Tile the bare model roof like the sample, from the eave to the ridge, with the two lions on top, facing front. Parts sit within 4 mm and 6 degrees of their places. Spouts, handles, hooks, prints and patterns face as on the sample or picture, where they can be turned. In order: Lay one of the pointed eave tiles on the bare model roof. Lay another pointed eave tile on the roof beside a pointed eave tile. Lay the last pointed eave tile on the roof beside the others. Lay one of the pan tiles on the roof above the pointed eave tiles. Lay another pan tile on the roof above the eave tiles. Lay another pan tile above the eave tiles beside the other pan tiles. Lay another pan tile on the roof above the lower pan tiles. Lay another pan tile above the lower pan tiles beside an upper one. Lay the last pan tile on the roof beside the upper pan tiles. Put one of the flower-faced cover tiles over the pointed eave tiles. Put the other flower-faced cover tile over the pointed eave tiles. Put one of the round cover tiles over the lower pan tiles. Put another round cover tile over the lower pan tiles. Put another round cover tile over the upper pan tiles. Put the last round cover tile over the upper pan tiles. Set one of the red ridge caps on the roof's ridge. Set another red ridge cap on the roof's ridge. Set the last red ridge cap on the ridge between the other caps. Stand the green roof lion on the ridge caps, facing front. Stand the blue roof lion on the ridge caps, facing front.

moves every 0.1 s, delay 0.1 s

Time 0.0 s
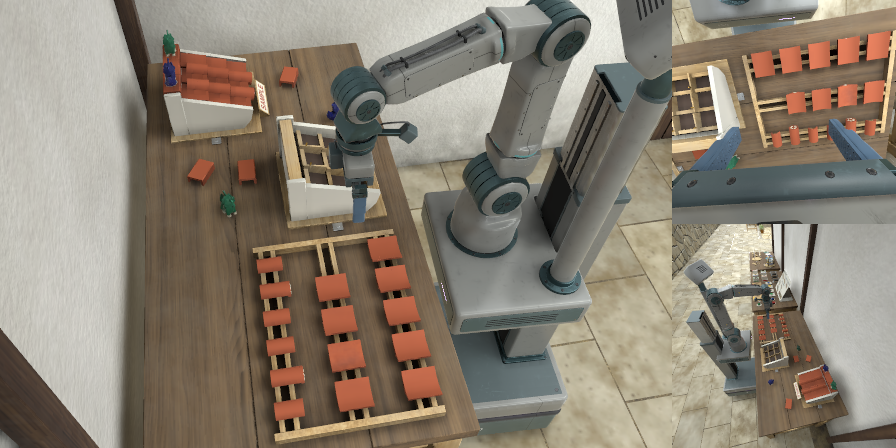C552 R511721442499600499512499401110e592656478

hold
B495500504
B482500514
B466499526
B455499535
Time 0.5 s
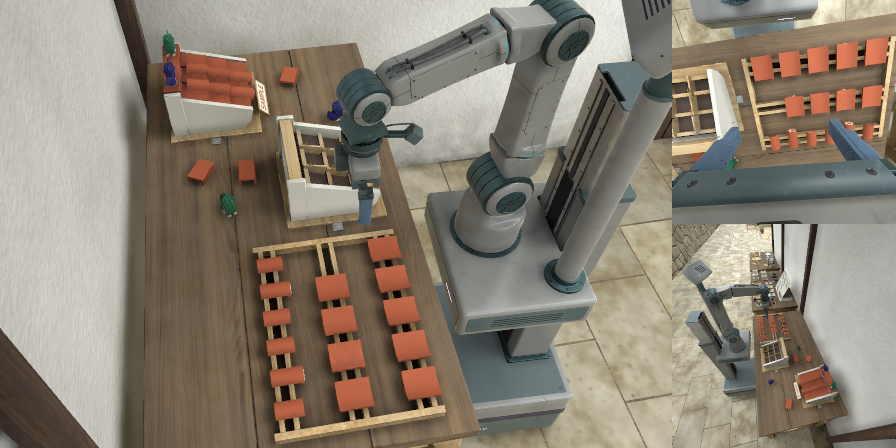C552 R519721440500600499515499401110e598656479

B454498535
R500500500 B463499528
B479500515
hold
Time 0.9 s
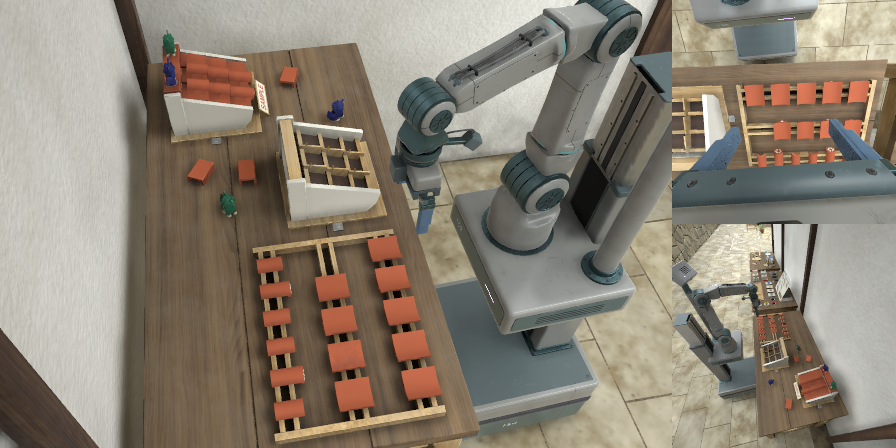C552 R539720436499600499523499403110e612656481

hold
hold
hold
R500500501
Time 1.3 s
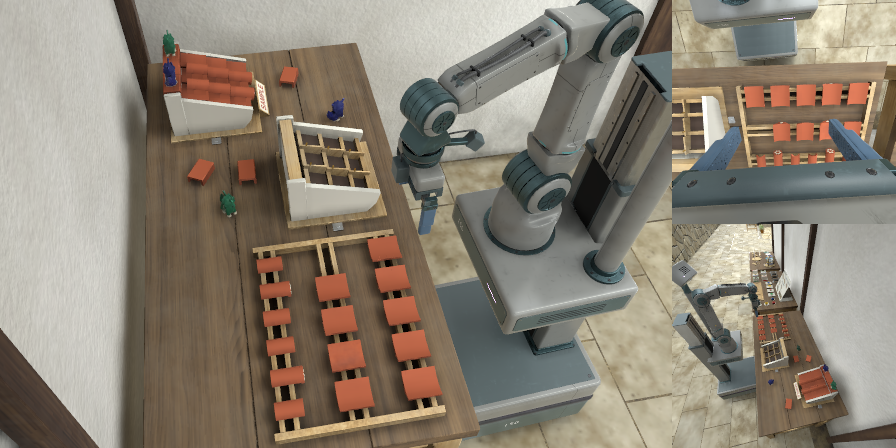C552 R538721436499600499523499403110e614656481

hold
hold
R499500500
R494502500
R488504499500502500500
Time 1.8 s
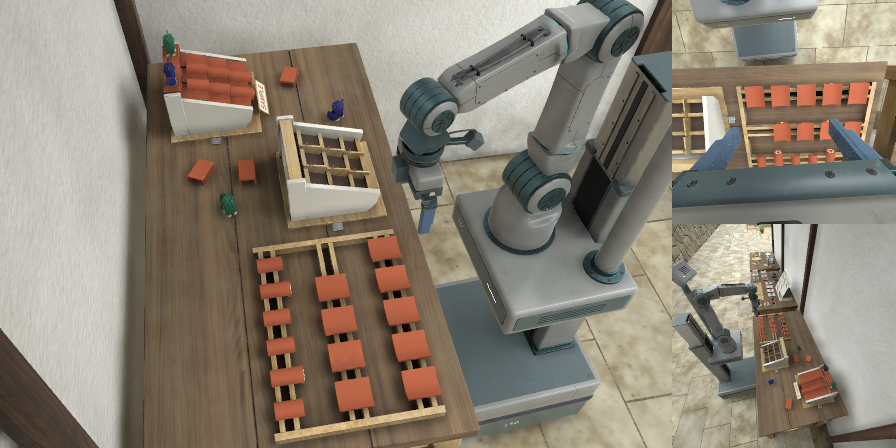C552 R538721436499600499523499403110e614656481

R484511499500507500500
R483517499500512500500
R484520499500515500500
R485520499500517500470
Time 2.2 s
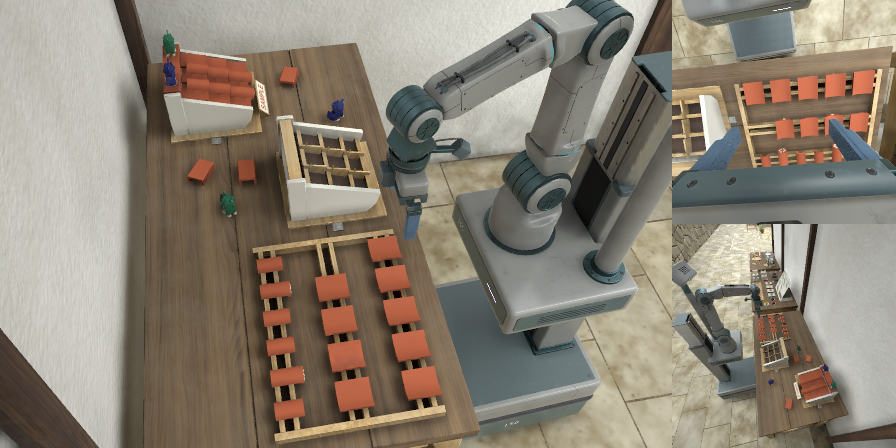C552 R531726435500600499511499401110e606656478

R487519498500518500500
R487519498500519500500
R487519499500519500500
R487519499500519500500
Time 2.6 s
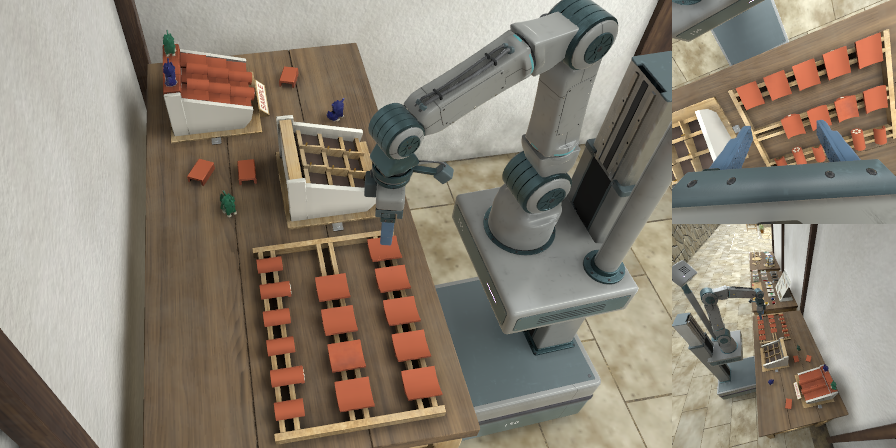C552 R526733435500600499488499401080e601657476

R487519499500518501500
R487519499500518501500
R487520499500518500500
R487520499500518500500
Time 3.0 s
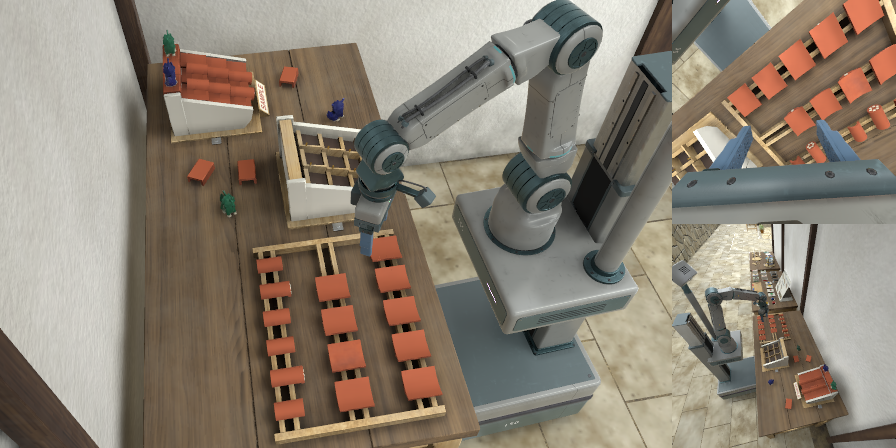C552 R521742434499600500461499408080e595658474

R487519499500519500500
R488519499500519500500
R488519499500518500500
R488520499500518500500
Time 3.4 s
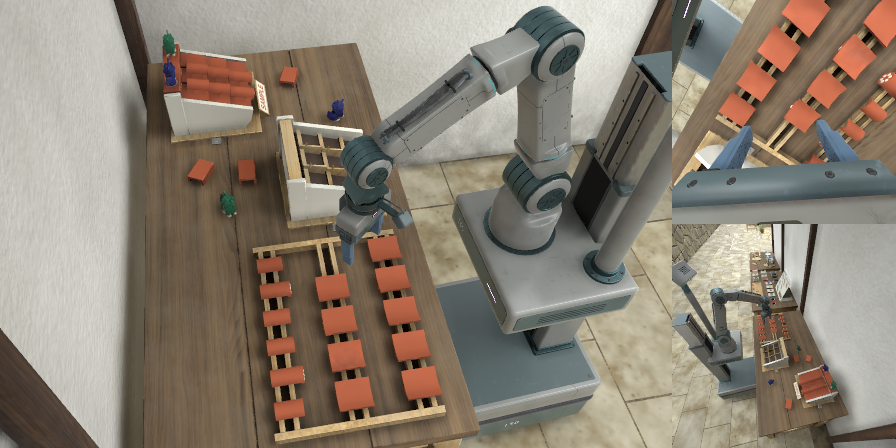C552 R515750434500600499437500422080e588659472

R488520499500518501500
R488520499500518501500
R489520499500519500500
R489520499500519500500
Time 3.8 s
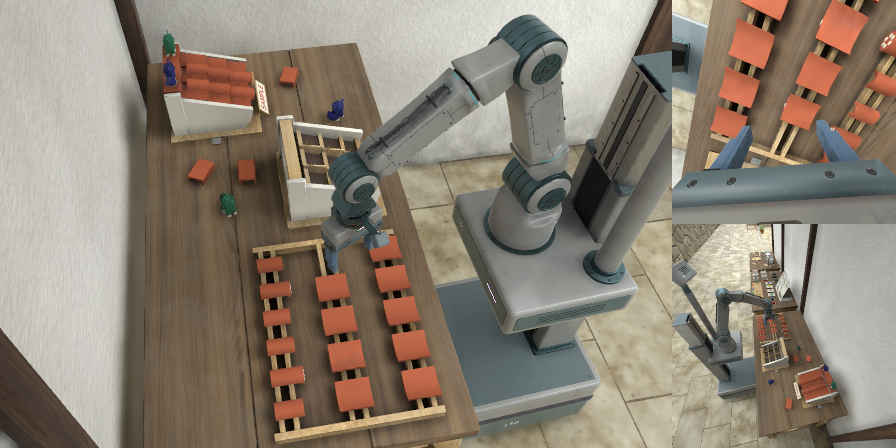C552 R509760433500600500417499445080e579662468

R489520499500518500500
R489520499500518500500
R490519499500516500500
R491518500500514501500
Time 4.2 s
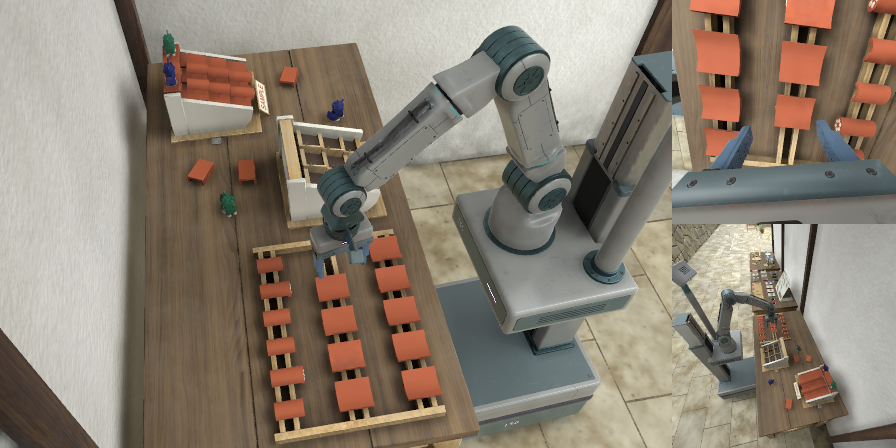C552 R505768433500600500405500469080e572665464

R494517499500510501500
R495516499500507500500
R496512500
R498507500
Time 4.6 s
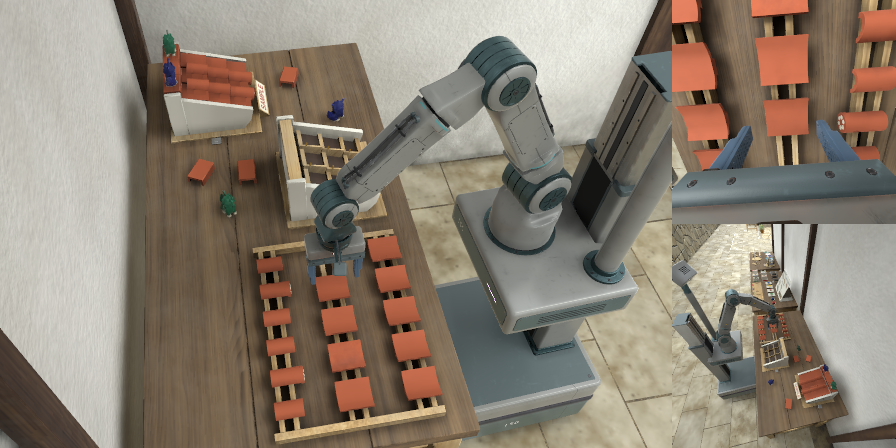C552 R502775432500600500402500482080e569667462

hold
hold
hold
R500509500
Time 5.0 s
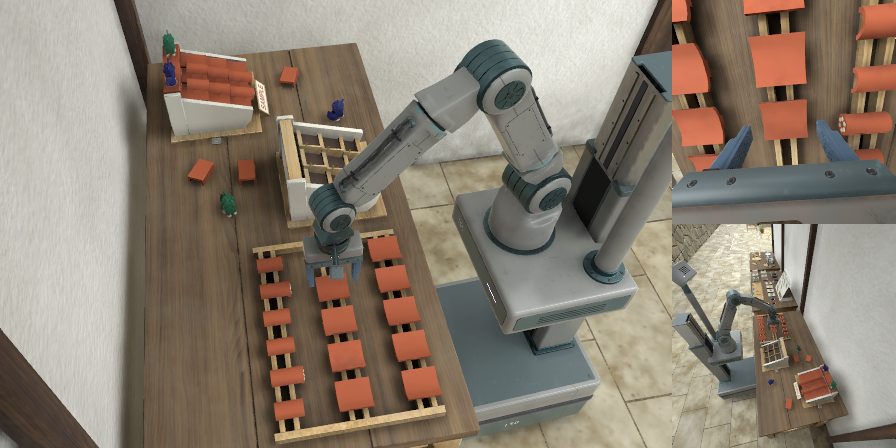C552 R502777432500600500402500482080e568668462

R500518500499500501500
R500522500
R501519500
R500512500
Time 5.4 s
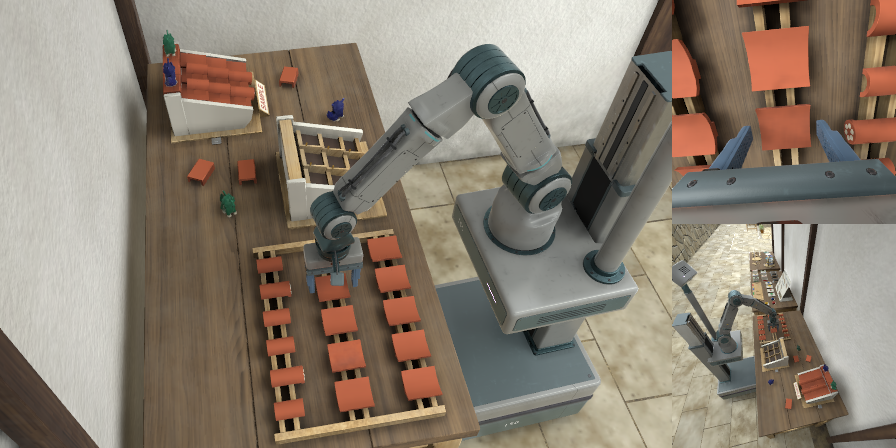C552 R502783432499600499402499482080e565670461

R500507500
hold
hold
R500499500500500500474
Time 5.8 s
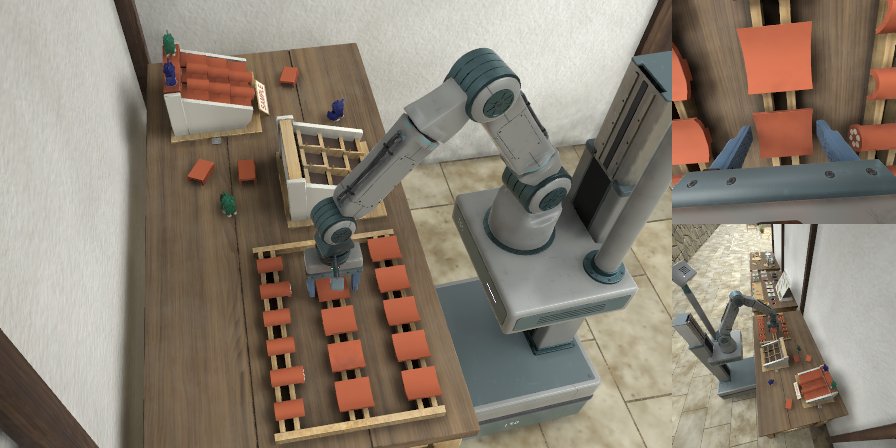C552 R502786432499600499402499482080e563671460

hold
R500500500
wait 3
R502493504
R504486510
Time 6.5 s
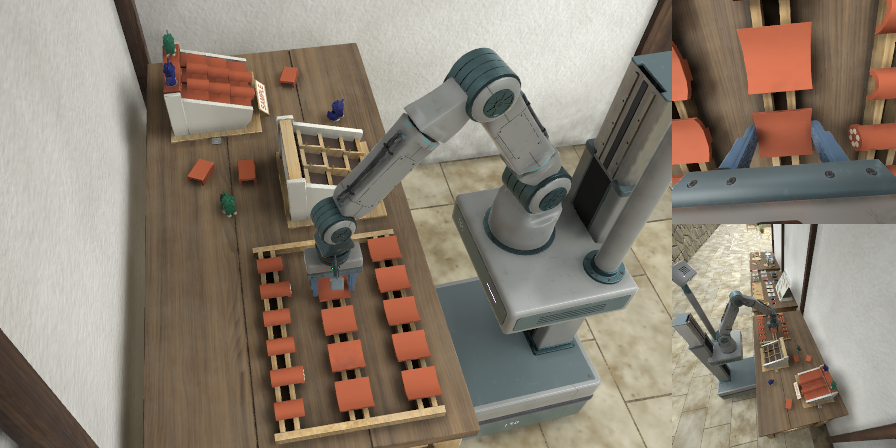C552 R502786432499600499402499482065e563671460

R507480521500500501500
R509479529500500502500
R512478537499500504500
R514478542499500505500
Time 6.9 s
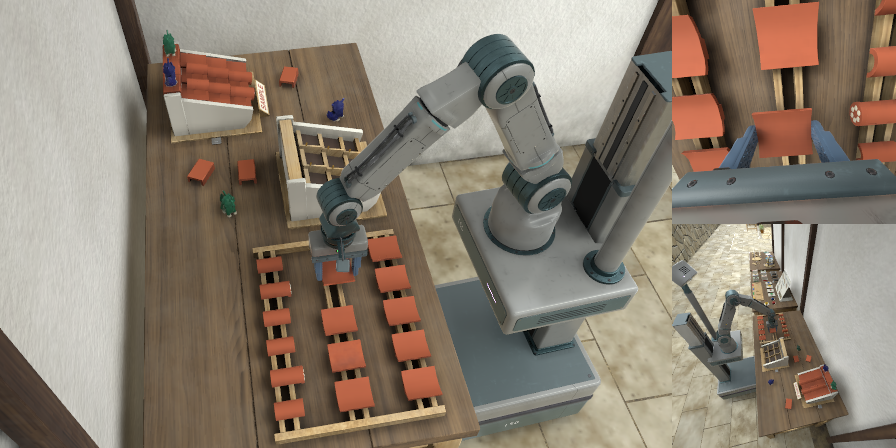C552 R504779440497600499402497482065e570666465

R515479545499500505500
R514481545499500504500
R514483545499500505500
R514484546500500505500
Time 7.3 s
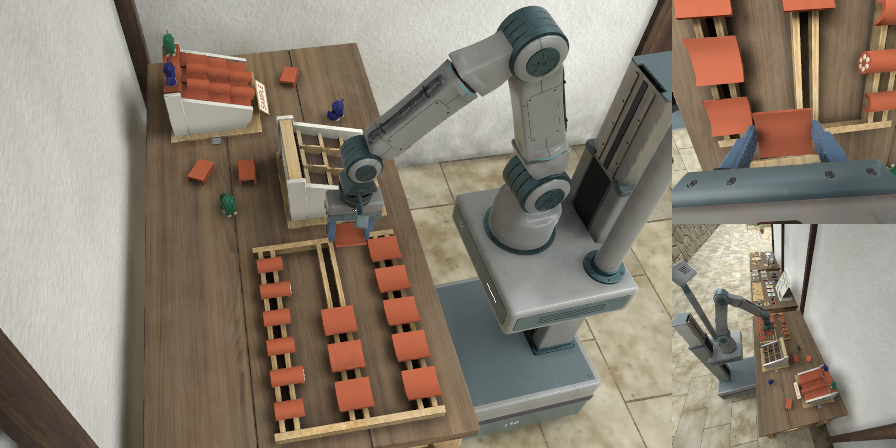C552 R510770458490599497402490482065e585660475

R515485547500500505500
R514487547499501504500
R514491548499501504500
R512495547500500505500
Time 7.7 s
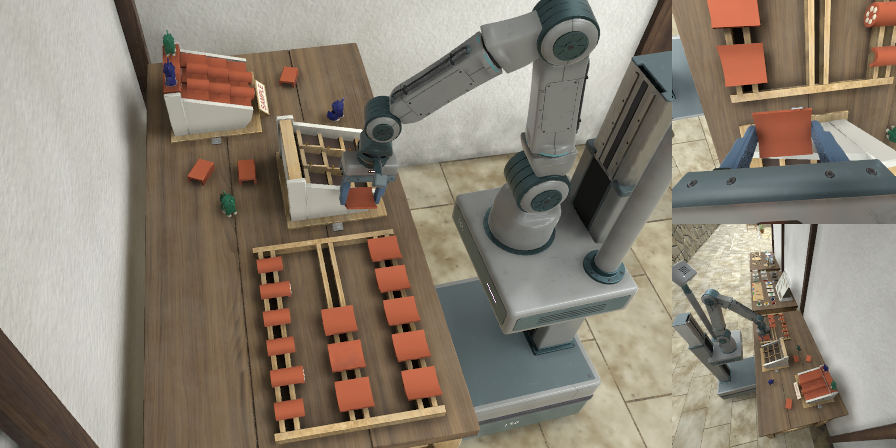C552 R516764478483598495403482483065e598657481

R509503542500500505500
R506510534500500503500
R501515522500500502500
R499516511
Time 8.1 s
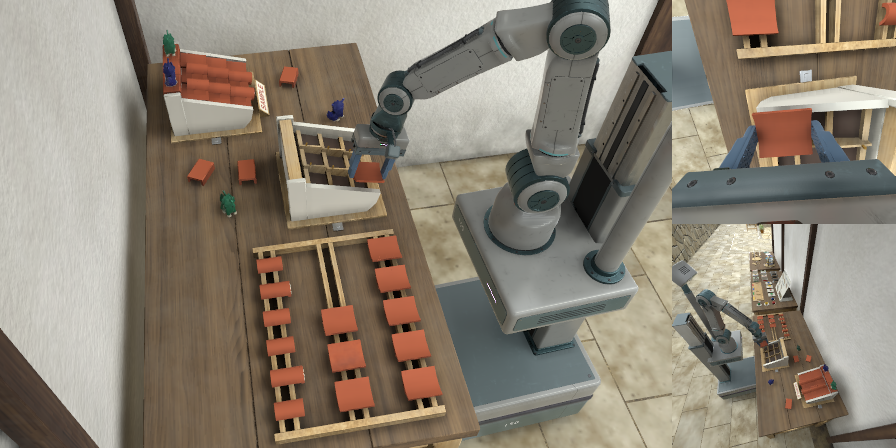C552 R520766497476597495405475483065e602657483

R498512504
R498507500
R499503499
hold
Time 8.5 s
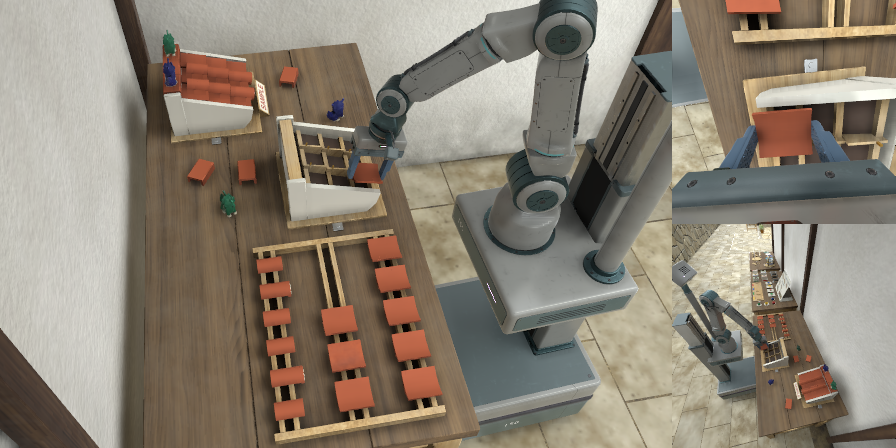C552 R519770499475597495405475483065e598657484

hold
R498502501
R496506502
R495508501
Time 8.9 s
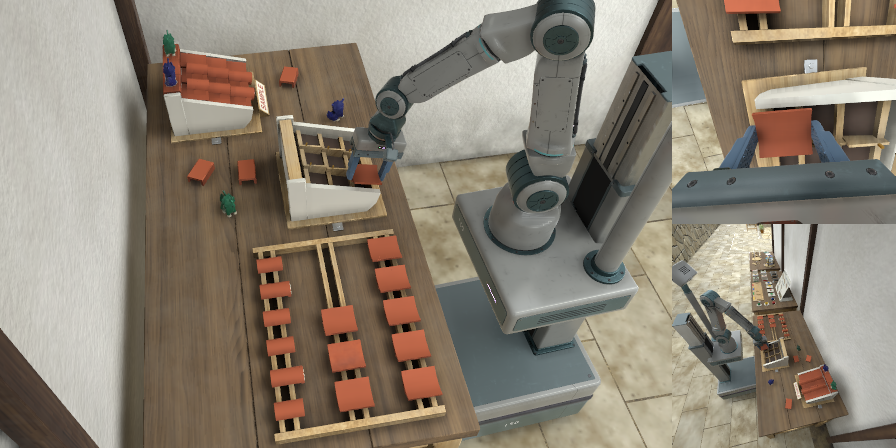C552 R519771499475597495405475483065e597657483

R496508500
R498508499
R499508500
R499507500
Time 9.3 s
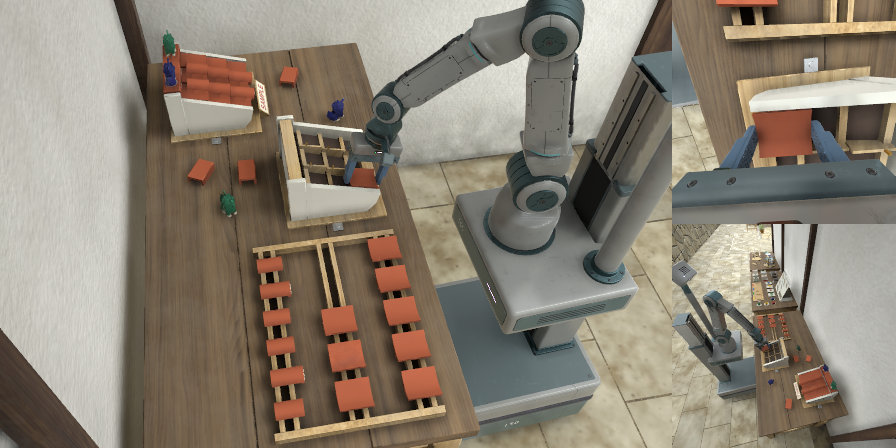C552 R517775499475597495405475483065e592658484

R500505500
R500503500
hold
hold
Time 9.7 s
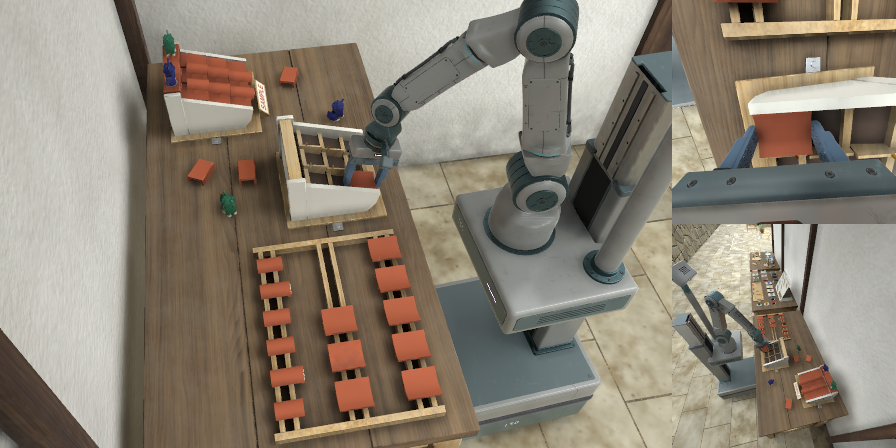C552 R517777499475597495405475483065e591658484

hold
R500500500500500500510
R500500500500500500506
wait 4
R503491499
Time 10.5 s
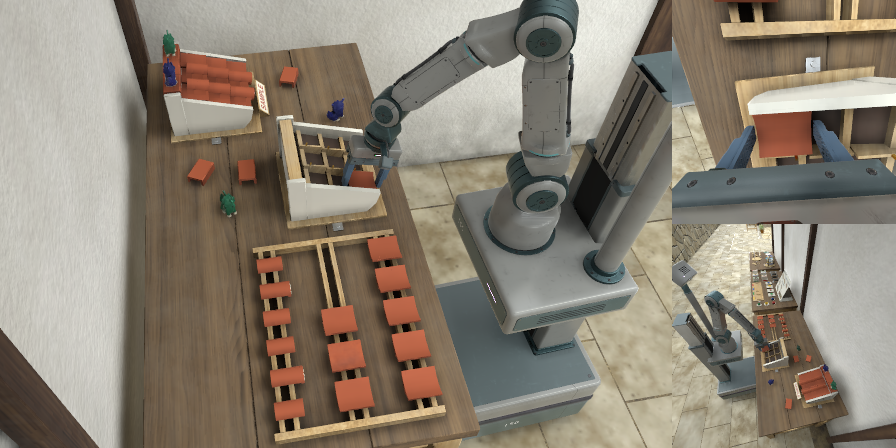C552 R517777499475597495405475483071e591658484

R506482496
R510474486500500499500
R512473474500500498500
R514477461500500497500
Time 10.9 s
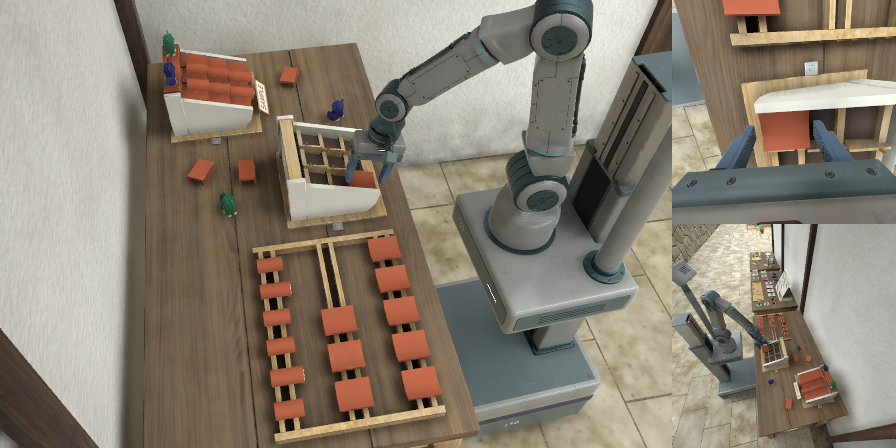C552 R520768495476597495404476483071e603656483

R515484452501500496509
R513491447501500496500
R512495445501500496500
R512499444500500496500
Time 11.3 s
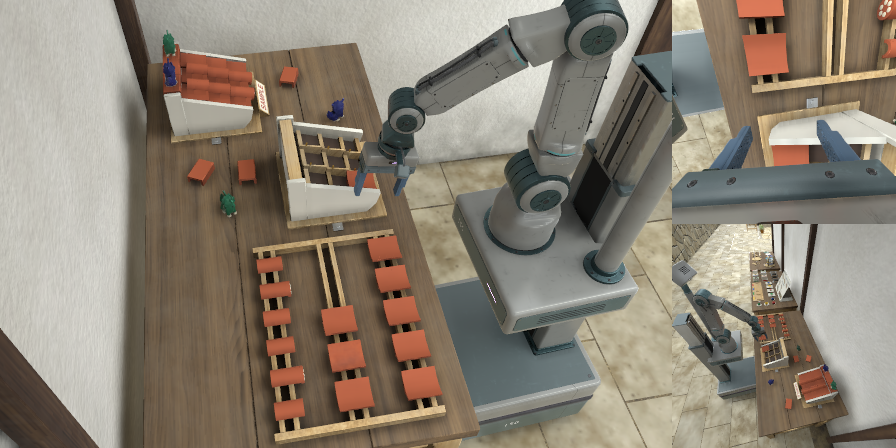C552 R526762475481598496403481483080e610656482

R511501444500500496500
R511504445500500496500
R510505445500500496500
R510506444500500496500
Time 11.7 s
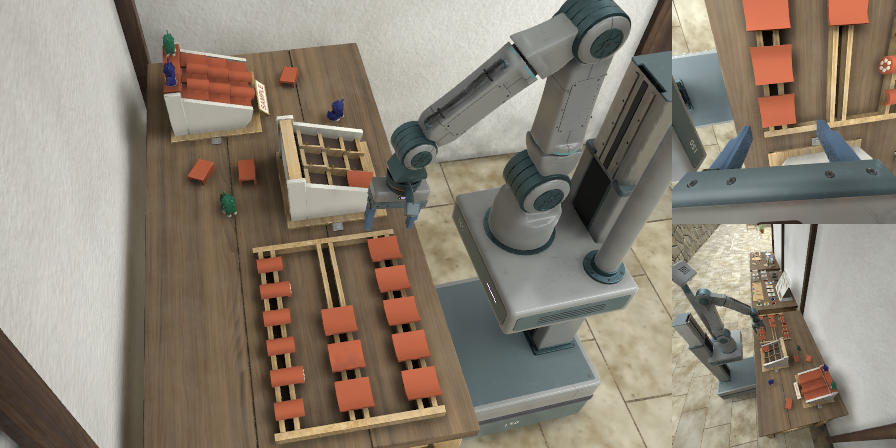C552 R531763454486599497403486483080e608656480

R510507444500500496500
R509508445500500496500
R509510445500500496500
R509511445500500496500
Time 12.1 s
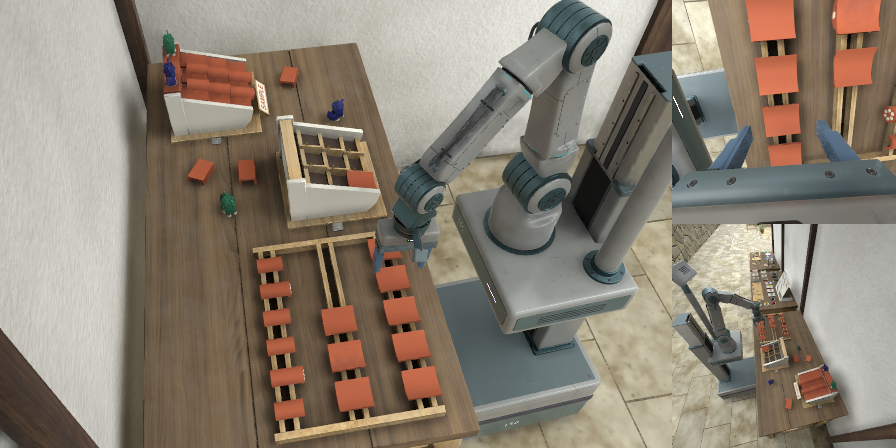C552 R535766430492600498402492483080e598657474

R509512446500500496500
R508513452500500497500
R506513460500500498500
R505512471
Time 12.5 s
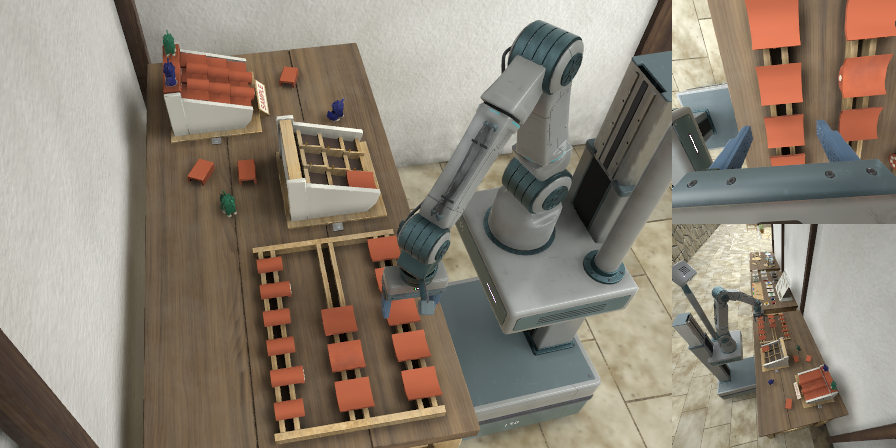C552 R539771408498600499402498483080e586661463

R503511480
R501508489
R501506496
hold
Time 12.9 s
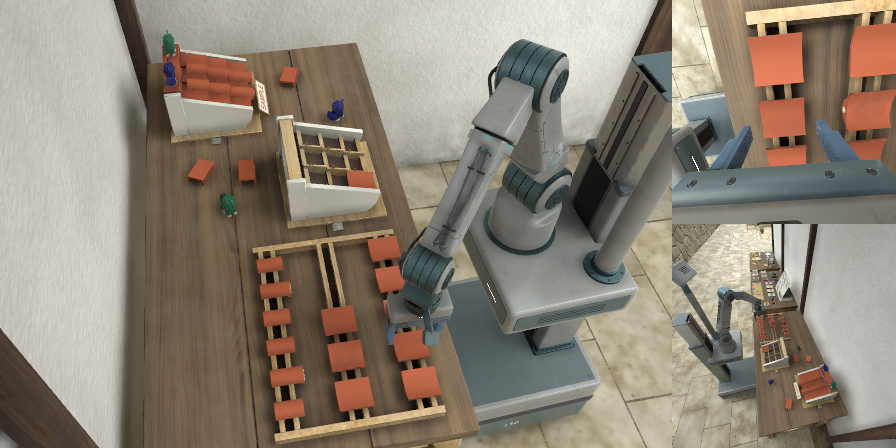C552 R541776398499600499402498483080e581664457

R500501500
R499500500500500499500
hold
hold
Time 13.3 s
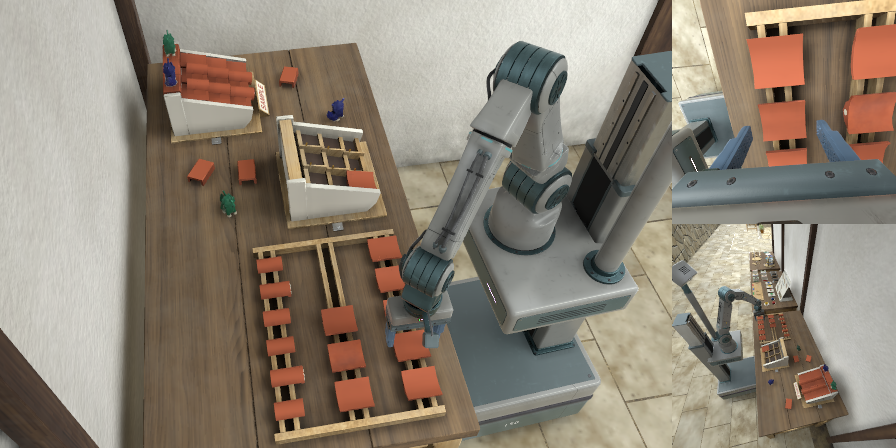C552 R541776398499600499401499483080e580664457

R501509501
R502519501
R501522501
R501519500
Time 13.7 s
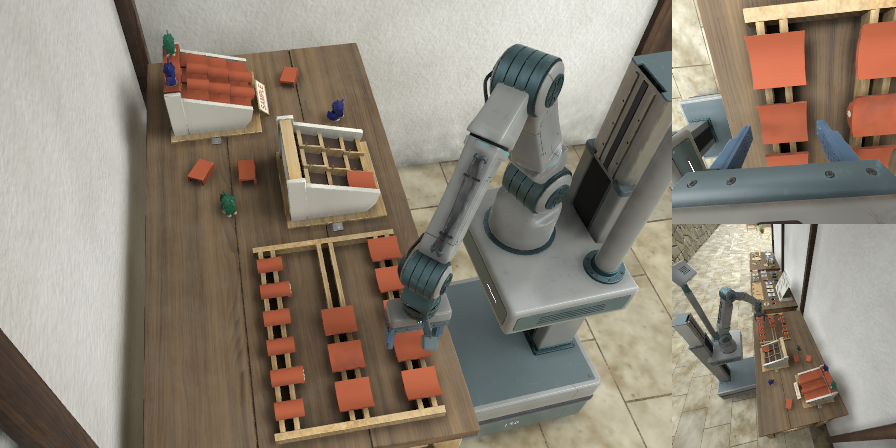C552 R541780399500600499401499483080e579665455

R500512500
R500507500
hold
hold
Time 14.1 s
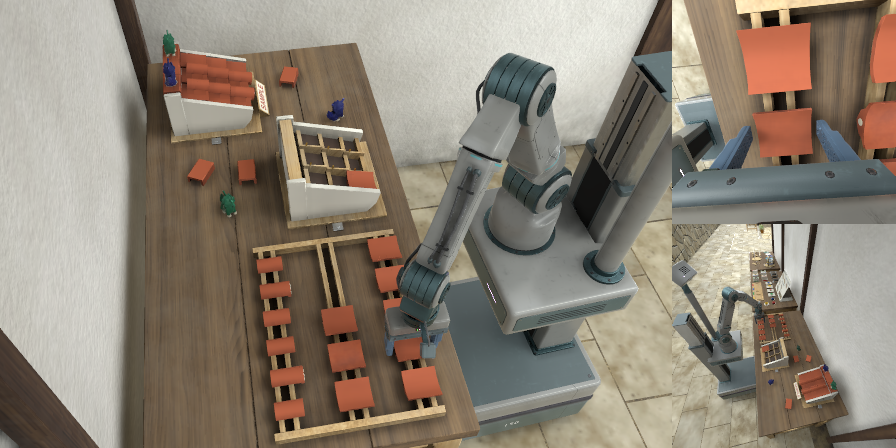C552 R541786398499600499401499483080e576667453

R500500500500499500474
hold
hold
hold
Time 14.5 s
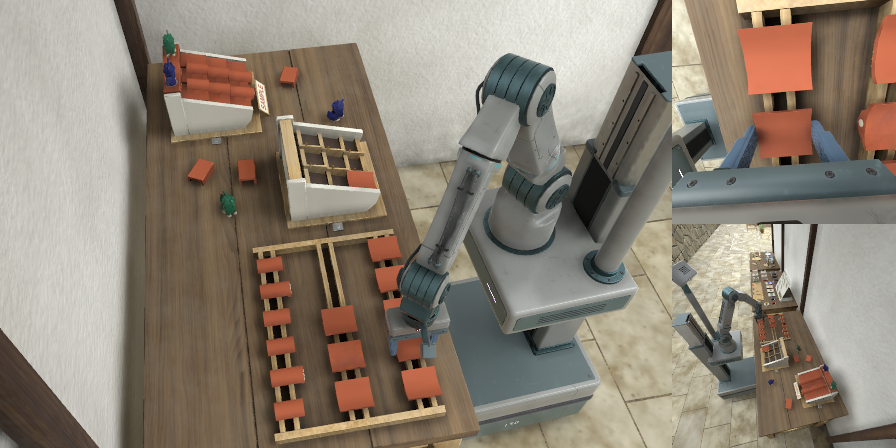C552 R541786399499600499402499482065e576667453

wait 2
R500491504
R499482509
R496475520
R493475532499501501500
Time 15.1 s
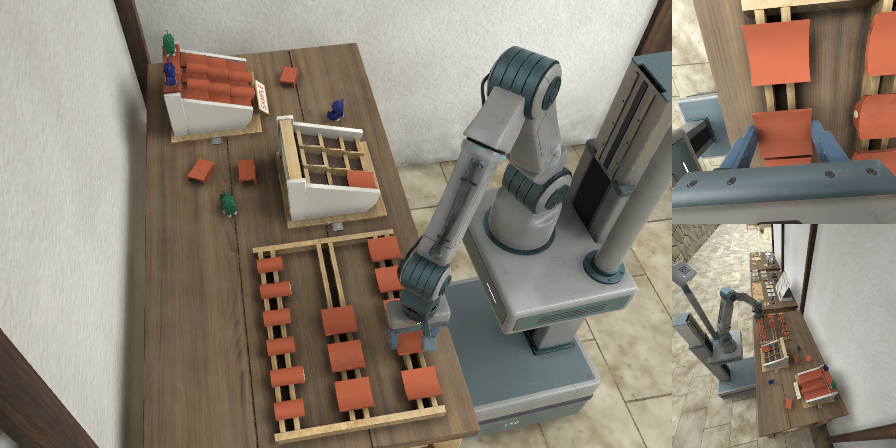C552 R541781401499600499402499482065e578665455

R492477543499501502500
R491480551500500503500
R490484555500500503500
R489487556500500504500
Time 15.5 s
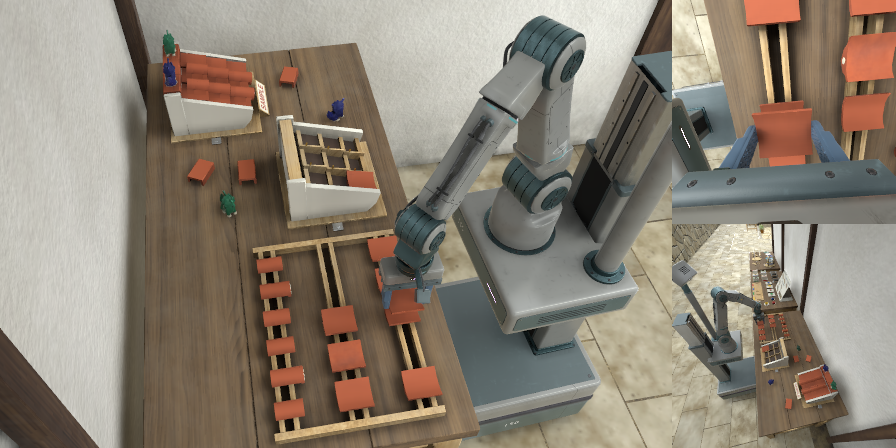C552 R537772420496600498402495482065e588660467

R490489556500500504500
R490491556500500503500
R489492556500500503500
R489493557500500504500
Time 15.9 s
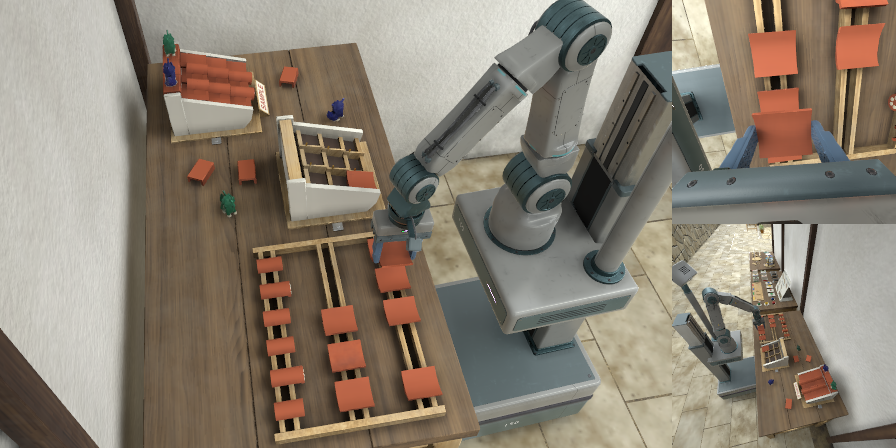C552 R532768444491600497402490483065e600657476

R489494557500500504500
R489496557500500504500
R488497556500500503500
R488498556500500503500
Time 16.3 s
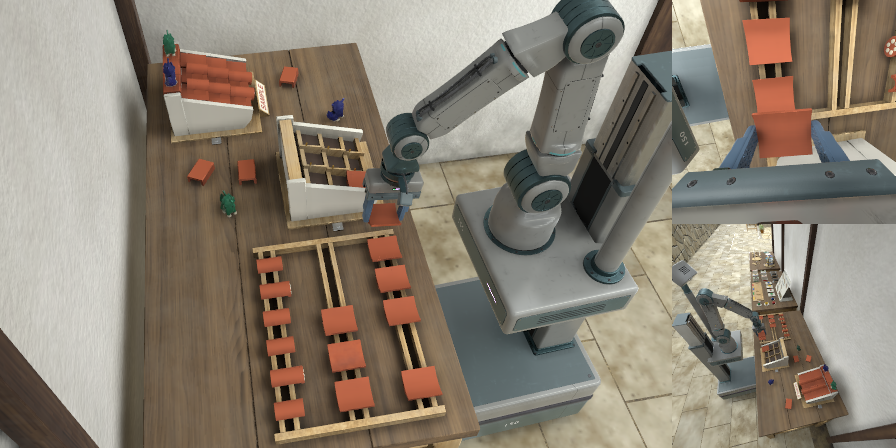C552 R527766468485599496403484483065e606656480

R488498556500501504500
R488500557500500504500
R488502557499500504500
R487504555499500503500
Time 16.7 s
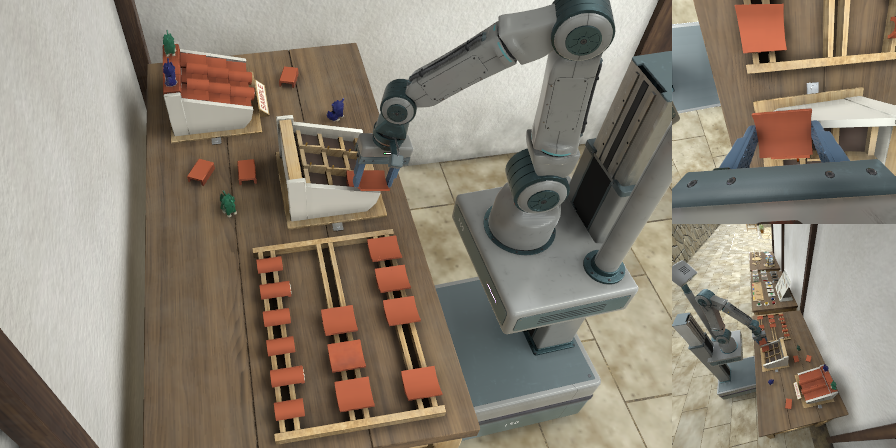C552 R522765492480598495404479483065e605656482

R488506549500500503500
R489509541
R491511529501500502500
R493512519
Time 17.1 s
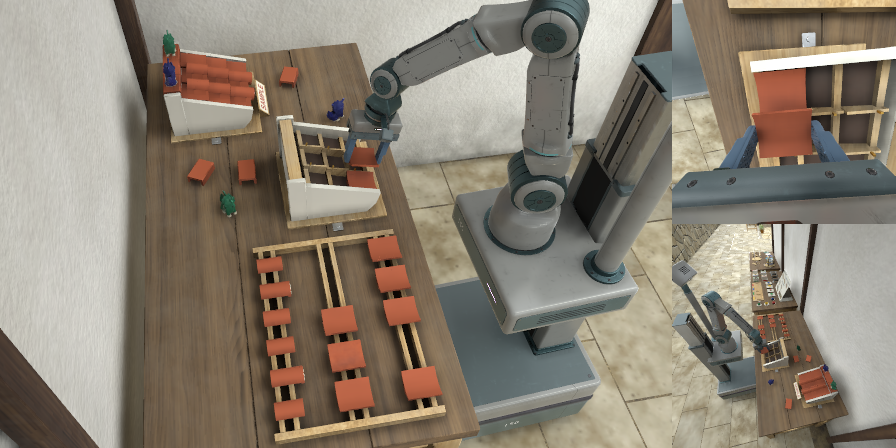C552 R517768512476597495404476483065e595657485

R496509509
R498506503500500500500
R499503500
hold
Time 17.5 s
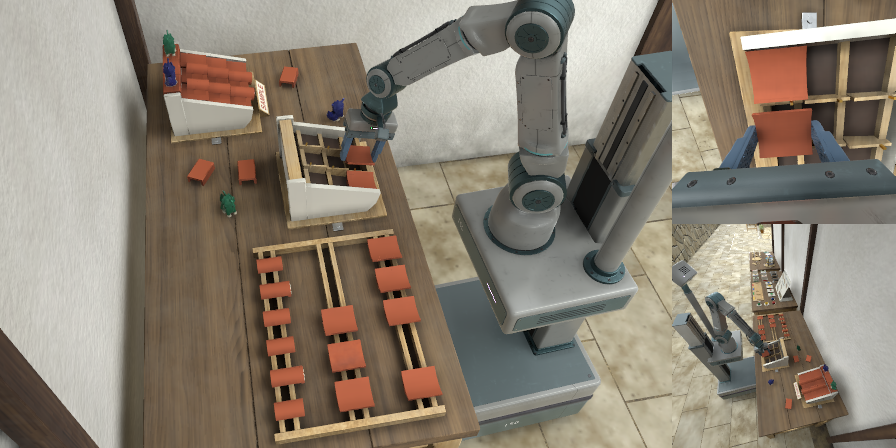C552 R515772515475597495405475483065e589659487

hold
hold
R499503499
R498506499
R497508499
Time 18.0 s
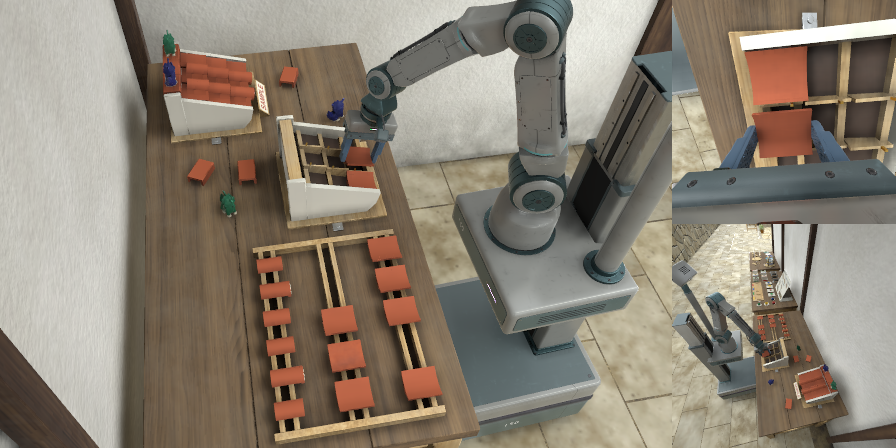C552 R515773515475597495405475483065e588659487

R498507499
R499506500
R500506500
hold
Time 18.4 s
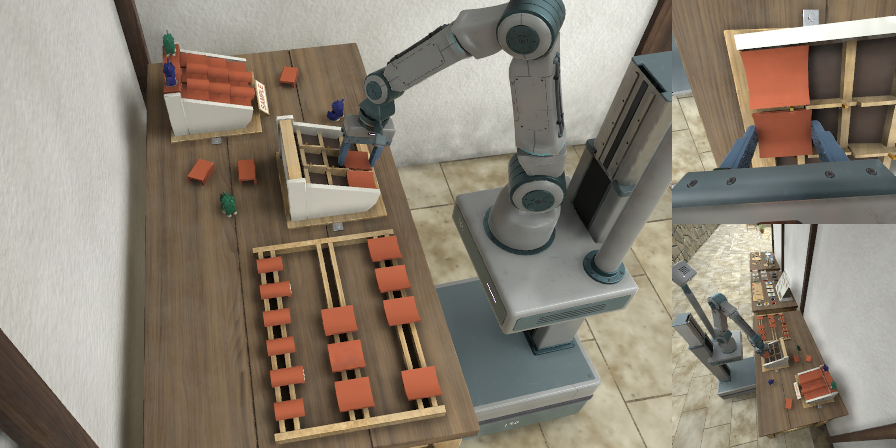C552 R514776515475597495405475483065e585660487

hold
hold
R500500500500500500510
R500500500500500500506
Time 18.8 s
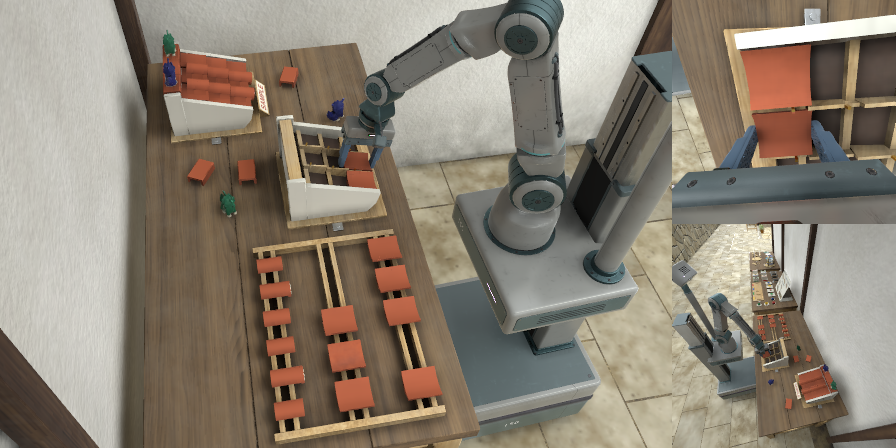C552 R514777515475597495405475483068e585660487

hold
hold
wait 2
R502492499
R504483495
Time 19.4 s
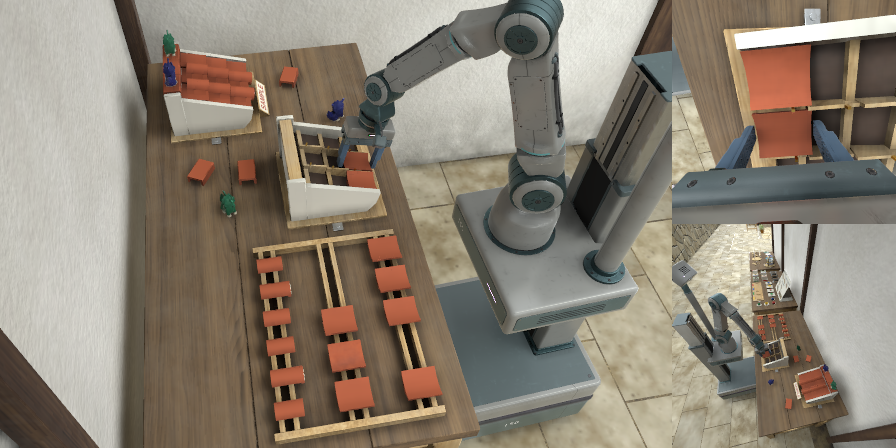C552 R514777515475597495405475483071e585660487

R505476485
R505474473501500499500
R503478460501500497500
R501485451500500497509
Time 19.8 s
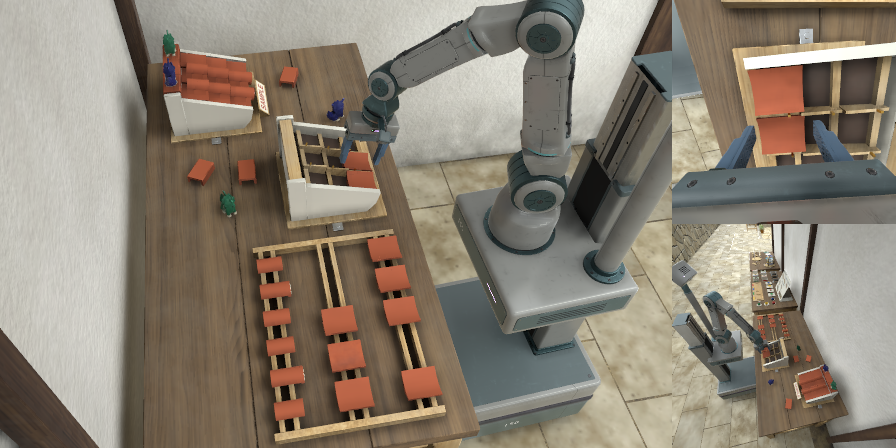C552 R516768509476597495405475483071e594657485

R498491448500500497500
R498495447500500496500
R497498446501500496500
R497501446501500496500
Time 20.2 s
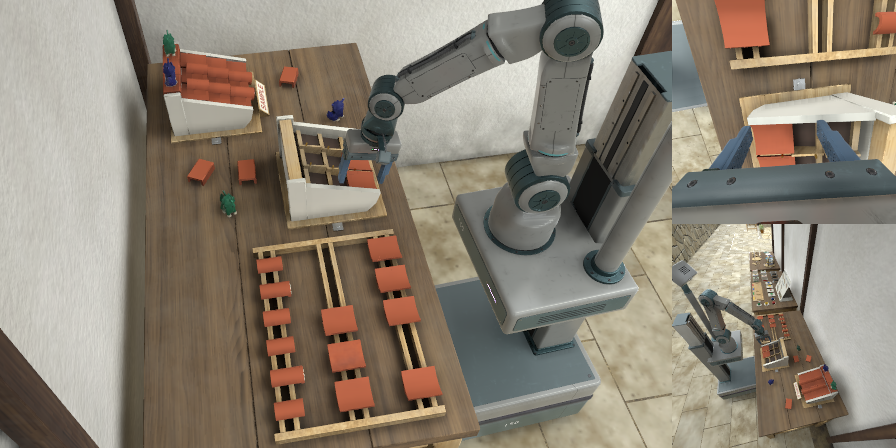C552 R516763487480598496403480483080e600657482

R496502446500500497500
R496503446500500497500
R496504446500500497500
R495505446500500497500
